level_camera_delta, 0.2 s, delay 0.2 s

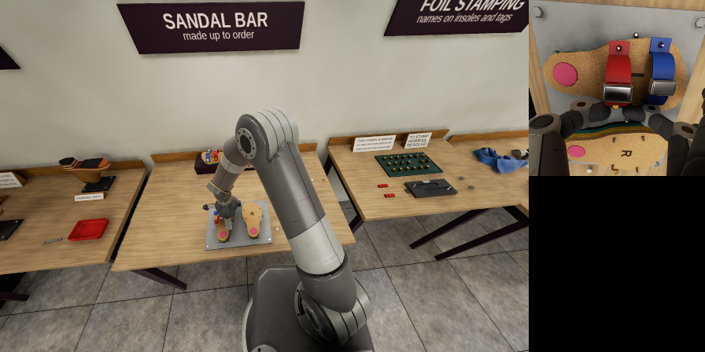R -170 823 417, 0 100 0, -11 0 99, 14, tips 0 -20 158, 30 118 162, 0 17 161, -30 119 162. Base. Camera 1701, 0 76 65, 100 0 0

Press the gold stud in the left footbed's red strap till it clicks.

R501493499500500500489t500505500i500506494m500495500r500505496 B500500500
